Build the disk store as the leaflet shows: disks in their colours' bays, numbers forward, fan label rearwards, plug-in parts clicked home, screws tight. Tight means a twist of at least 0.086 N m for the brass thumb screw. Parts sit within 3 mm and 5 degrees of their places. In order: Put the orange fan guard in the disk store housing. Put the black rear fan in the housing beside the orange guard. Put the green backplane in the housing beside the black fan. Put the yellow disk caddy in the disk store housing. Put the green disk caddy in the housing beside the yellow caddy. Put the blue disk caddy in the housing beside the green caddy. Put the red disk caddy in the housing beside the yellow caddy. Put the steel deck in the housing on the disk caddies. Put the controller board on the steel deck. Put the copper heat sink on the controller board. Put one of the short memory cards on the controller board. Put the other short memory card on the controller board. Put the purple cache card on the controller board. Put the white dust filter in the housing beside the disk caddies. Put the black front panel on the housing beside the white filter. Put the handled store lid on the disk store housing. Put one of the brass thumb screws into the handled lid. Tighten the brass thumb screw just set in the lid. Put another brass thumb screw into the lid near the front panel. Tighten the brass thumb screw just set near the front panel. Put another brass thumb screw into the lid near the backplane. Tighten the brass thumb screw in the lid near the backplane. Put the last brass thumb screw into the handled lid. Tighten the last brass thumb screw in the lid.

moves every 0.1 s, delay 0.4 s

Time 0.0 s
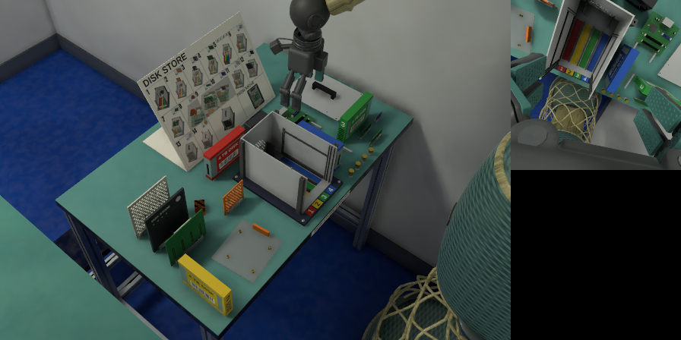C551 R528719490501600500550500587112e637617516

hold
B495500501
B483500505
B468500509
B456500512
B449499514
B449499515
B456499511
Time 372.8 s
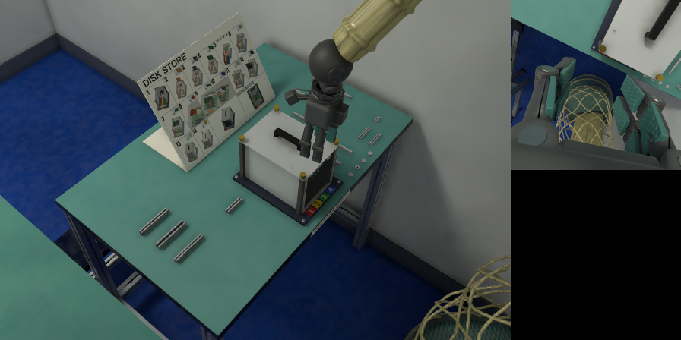C551 R535720449500600499550501587060e616574463

hold
hold
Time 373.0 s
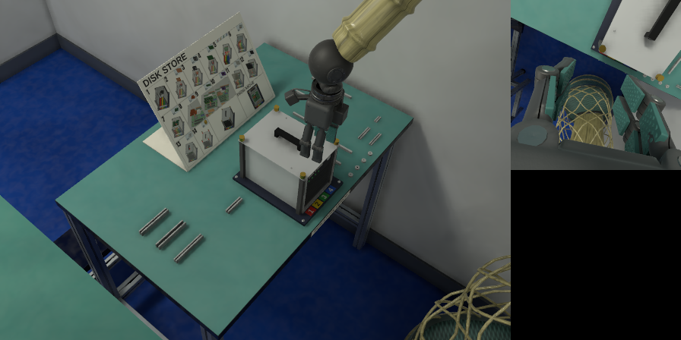C551 R535720449500600499550501587060e616574463

done
